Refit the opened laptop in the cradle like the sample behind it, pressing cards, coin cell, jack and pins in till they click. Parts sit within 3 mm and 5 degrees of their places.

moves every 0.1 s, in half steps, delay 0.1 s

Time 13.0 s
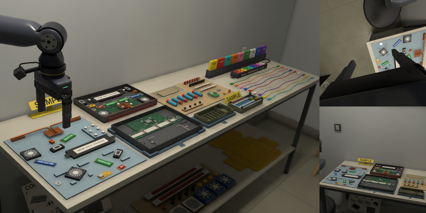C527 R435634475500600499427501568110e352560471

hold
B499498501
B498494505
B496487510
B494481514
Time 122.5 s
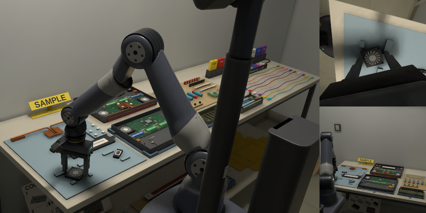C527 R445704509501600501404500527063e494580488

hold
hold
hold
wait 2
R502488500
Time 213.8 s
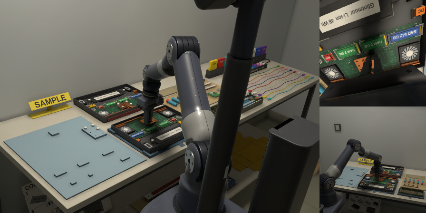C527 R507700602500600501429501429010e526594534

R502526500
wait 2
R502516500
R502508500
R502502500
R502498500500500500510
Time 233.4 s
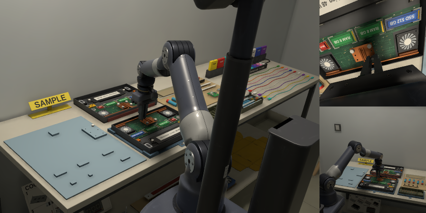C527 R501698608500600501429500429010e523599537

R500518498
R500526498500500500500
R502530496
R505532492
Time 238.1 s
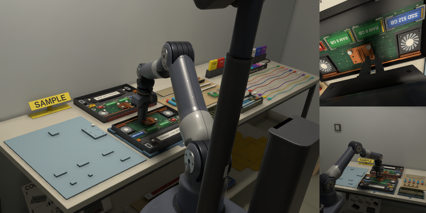C527 R501700608500600501429501429014e523600538

hold
R500488498
R500474500
R494454500
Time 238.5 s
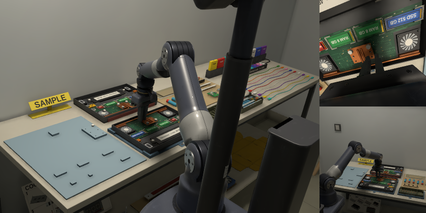C527 R500698608500600501429501429014e523599537

R484442505502500502500
R453446516506500504500
R422460524508500505510
R394478534513500507500
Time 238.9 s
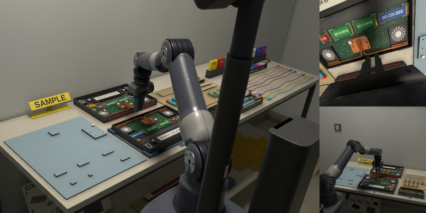C527 R490687611498600504429502429018e520598535

R381494541517500509511
R381500539517500509500
R392500536515500509500
R420500526511500507500
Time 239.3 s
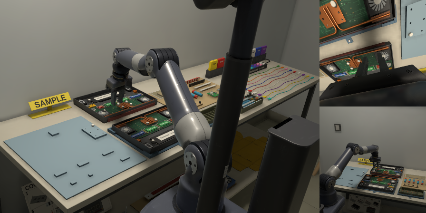C527 R465686620492598516429506430029e508610538

R447502516506500506500
R477510508504500504500
R494520502
R500522500
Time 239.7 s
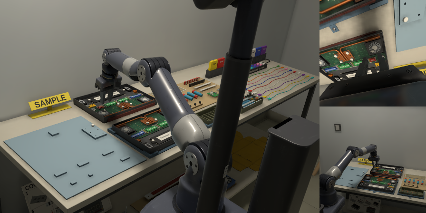C527 R458689623490598519429506430029e505616539

R502518500
R502512498
R502506498
hold
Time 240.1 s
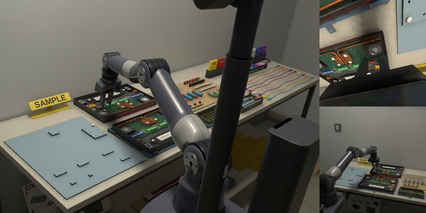C527 R458692623490598519429506430029e504617539

hold
hold
R502498500502506502500
R502498500504514504500
R500496500507524508500
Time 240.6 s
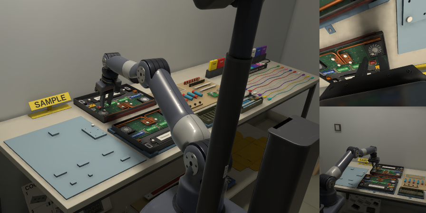C527 R458692623490597520427506432029e505616539

R500496500511532509497
R500498500515542511500
R498498500519552513496
R500498502523562512500
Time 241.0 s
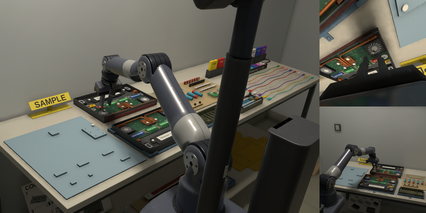C527 R458692623490593535408505461024e504609535

R498498502527570510500
R498498502531572506500
R498500500530572504500
R498500502530570500500
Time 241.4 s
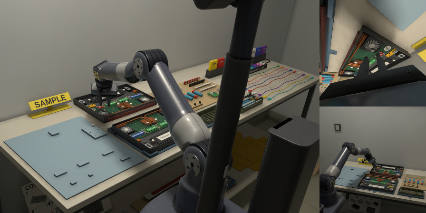C527 R457692624510583554401503513024e497609530

R500498502526562496500
R500498502522552494500
R500498502518540495500
R500502500512528495500
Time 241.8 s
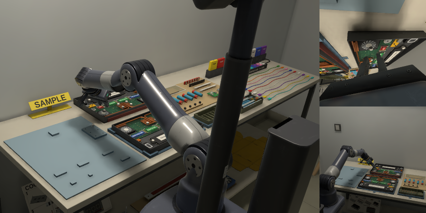C527 R456692624533574559413501548024e489622530

R502506500508520495500
R502514500504512498500
R502520500
R502514500
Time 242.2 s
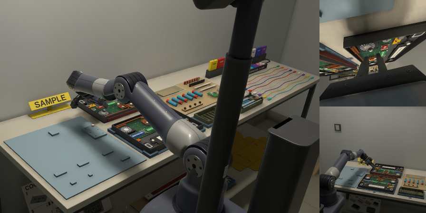C527 R456695624543570557420500560024e486630531

R502508498
hold
hold
R502498500
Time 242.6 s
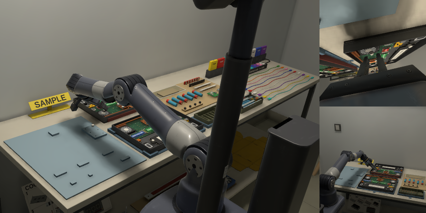C527 R456696624543570557420500559024e486631531

hold
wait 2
R502502500500502500500
R502506498
R502508498502502500500
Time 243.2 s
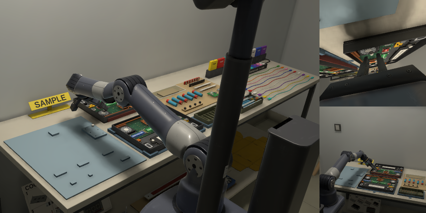C527 R456697624543570557420500560024e486632531

R504506498502504500500
R502508500
R502508500
R502506498
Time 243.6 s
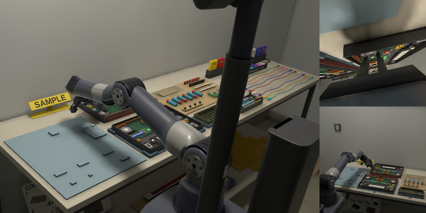C527 R456699624544570556421500562024e485635531

R502502498
R502500500
R502498500500500500482
hold
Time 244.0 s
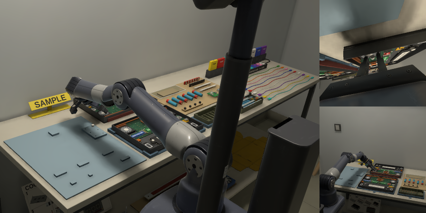C527 R456700624544570556421500562017e485635531

hold
hold
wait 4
R504498500
hold
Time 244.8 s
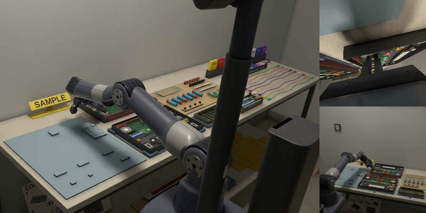C527 R457700624544570556421500562010e485635531

R502498500
hold
hold
R502488500
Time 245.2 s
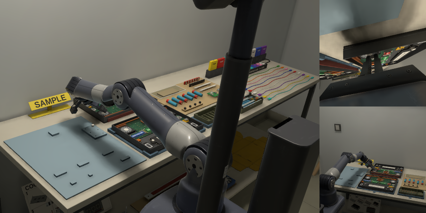C527 R457700624544570556421500562010e485635531

R502478498
R502466496498500502500
R502462494494500504500
R503472490490500507500
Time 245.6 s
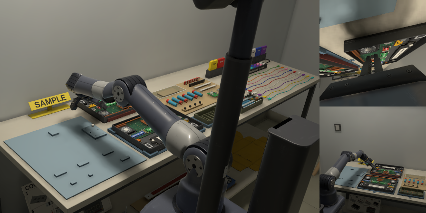C527 R457693624543571555421500562010e486630531

R505488482487500511500
R504494476483500515500
R506496469477500518500
R507498461470500522500
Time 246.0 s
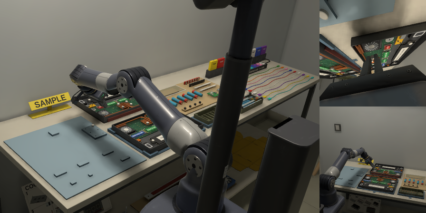C527 R457692618533584543421500561010e490621530

R507498453462500529500
R506498447456500533500
R508498441453500536500
R509498435449500538500
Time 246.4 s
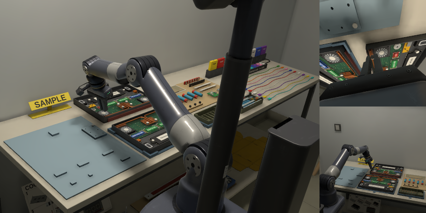C527 R458692608513598518421500561010e498611532

R509498431445500540500
R509498435447500542500
R507498437447500540500
R507498439451500536500
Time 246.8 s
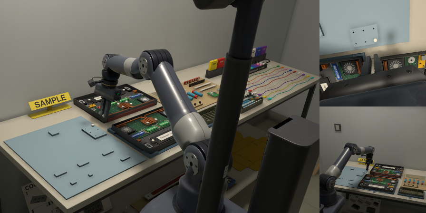C527 R460692592480595474421500561010e508608536

R508500445456500533500
R507500453462500529500
R505498462468500523500
R506500469475500518500
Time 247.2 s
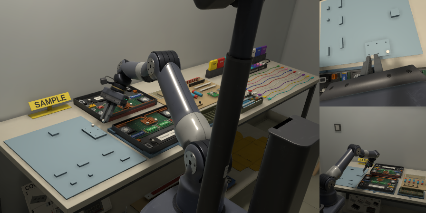C527 R461692583462579451421500561010e513610540

R504500476483500513500
R503512482487500509500
R503524488490500507500
R504530494
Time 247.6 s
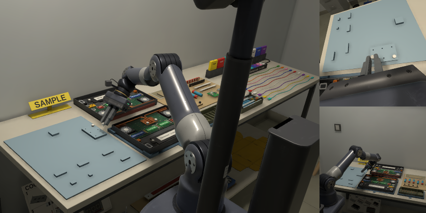C527 R461696580457572445421500561010e514614543

R502526498
R500518498500500500500
R500508498
hold
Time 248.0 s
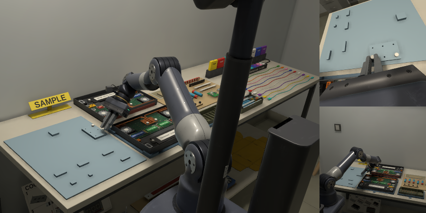C527 R461699580457571445421500561010e514616544

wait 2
R502500498
R502502498
R500504500
R500506500
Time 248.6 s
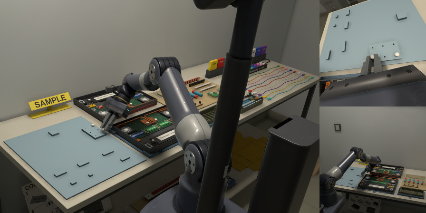C527 R461700580457571445421500561010e514616544

R502506498
R502506498
R502504498
hold
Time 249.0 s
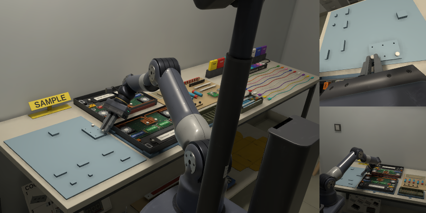C527 R461701580457571445421500561010e514617544

hold
R500498500
hold
hold
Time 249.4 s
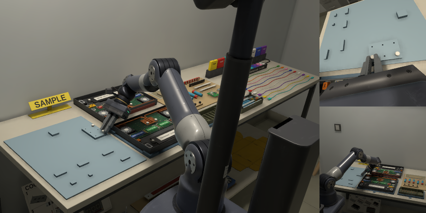C527 R461701580457572445421500561010e514617544

hold
R502500498
R502500498500500500510
hold
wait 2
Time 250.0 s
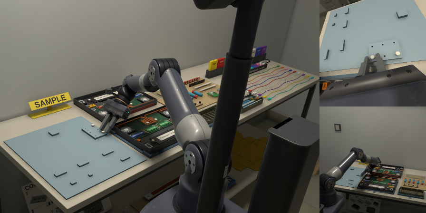C527 R461702580457571445421500561020e514617544

hold
R500490498
R500478498
R502466498502496500500
R502462500504492498500
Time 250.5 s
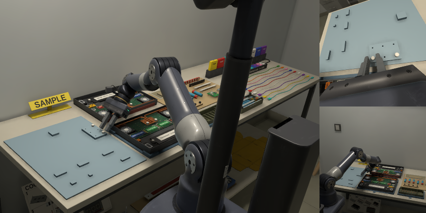C527 R461698579458572445420500560020e514615543

R500470500506486496500
R500488498510478493500
R502498498516468493500
R502498498519458491503
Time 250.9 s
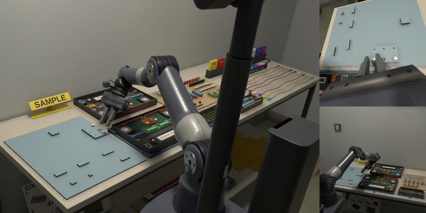C527 R461694580471578444411500546020e511615542

R500498498527448490500
R500500498533438491500
R502498496538430495500
R502498498542424501500
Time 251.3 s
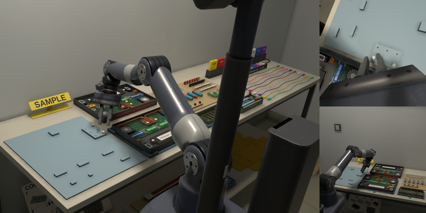C527 R461694579502592462400500495023e503612536

R502498498541424507500
R502498498537430509500
R502498500533440512500
R500496500527448514500
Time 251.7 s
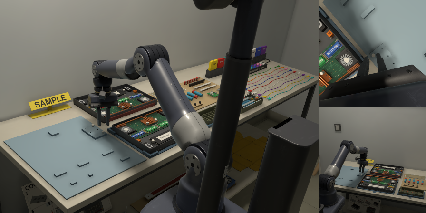C527 R461694579507599490415501447023e502599526

R500498500519458513500
R502500498513470511500
R502504498509480507500
R502508500504486506500
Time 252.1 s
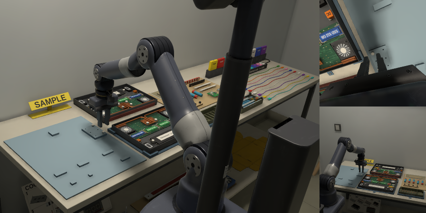C527 R461694579501600500428501431023e504593521

R502510500
R502508500
hold
hold
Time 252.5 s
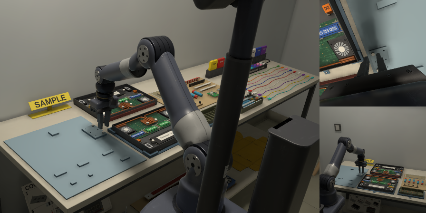C527 R461696579500600500429500429023e504593522

R502498498
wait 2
R504506498
R504516498502498500500
R504524498
R502524500500500500500
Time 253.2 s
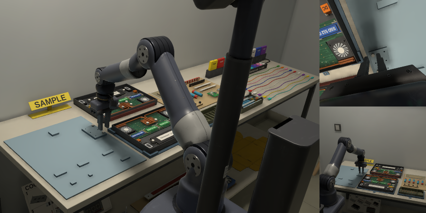C527 R461700579500600501430501429023e503594522

R502516500
R500508500
R500502498
hold
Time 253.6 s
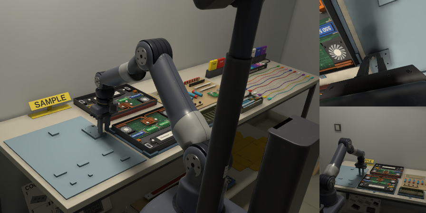C527 R461702579500600501430501429023e502596523

hold
R502498500500500500483
hold
hold
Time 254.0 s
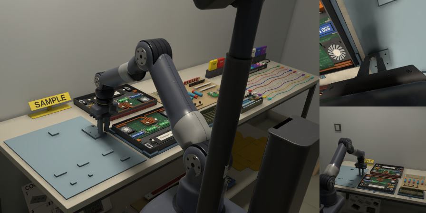C527 R461702579501600501430501429011e502596523

hold
hold
hold
R502488498
R502474500
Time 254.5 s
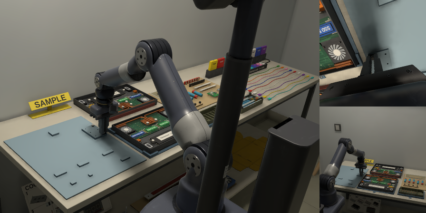C527 R461702579501600501430501429010e503595523

R504456500
R510444503
R527438518
R549446534
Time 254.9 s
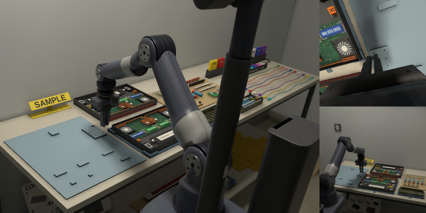C527 R465689582500600501430501429010e506590521

R576468554
R595486569
R606496576
R606500574
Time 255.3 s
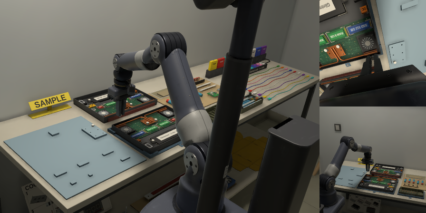C527 R483686595500600500430500429010e516590527

R595500567
R578502556502502500500
R553514536
R527528518
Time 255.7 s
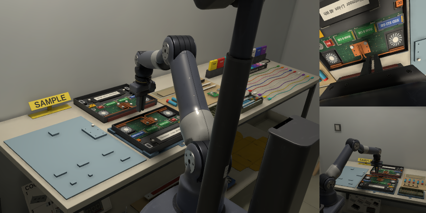C527 R500688607500600500429500429010e524594534

R510532505
R504530500
R502522498
R500514498
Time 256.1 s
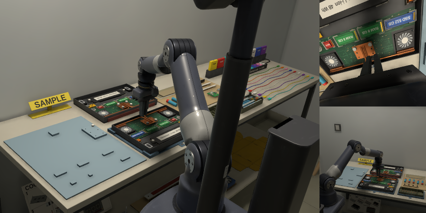C527 R501694608500600501429501429010e524597536

R500508498
R500504498
hold
hold
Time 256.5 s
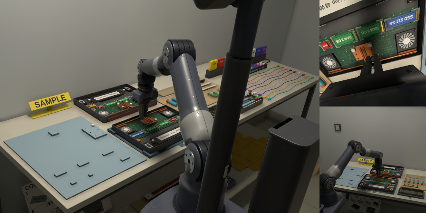C527 R501696608500600501429501429010e523598536

hold
R502500498
R502502498
R502504498
R502504498
R502504498
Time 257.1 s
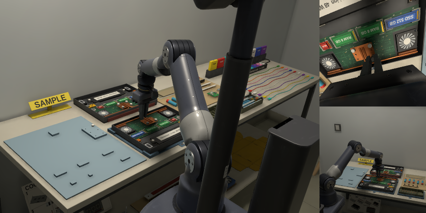C527 R501697608500600501429501429010e523598536

hold
hold
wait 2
R502498496
hold
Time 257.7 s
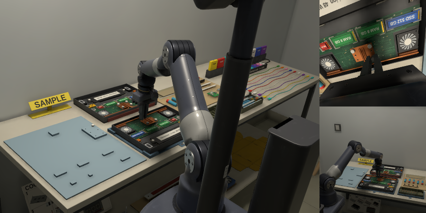C527 R501697608500600501429501429010e523598536

R500500498
R500502500
R500504498
R502498498
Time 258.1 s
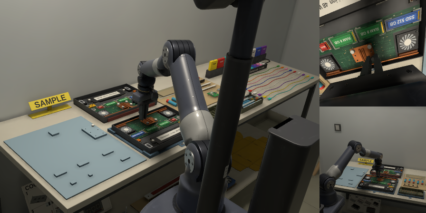C527 R501698607500600501429501429010e523598537

hold
hold
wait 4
R500498500
hold
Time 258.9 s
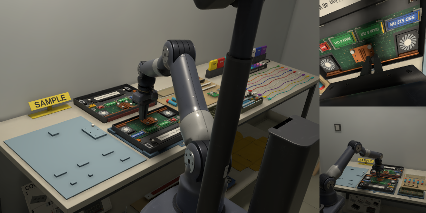C527 R501698607500600501429501429010e523598536

R502502500
R502504498
R502506500
R502508500
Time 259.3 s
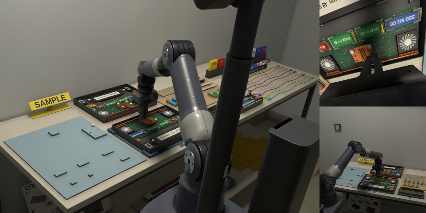C527 R501698607500600501429501429010e523598537

hold
hold
hold
R502516500
R502524500
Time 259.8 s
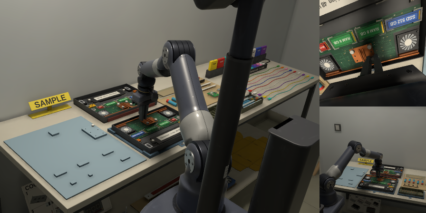C527 R501699607500600501429501429010e523599537

R502528500
R502532500
hold
hold
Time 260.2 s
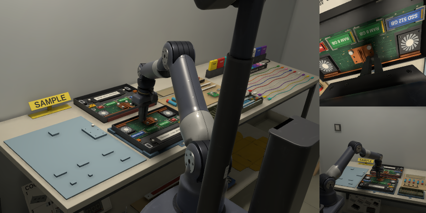C527 R501700608500600501429501429010e523599537

R504516498
R504508498
R504502498
R504498498498500498510
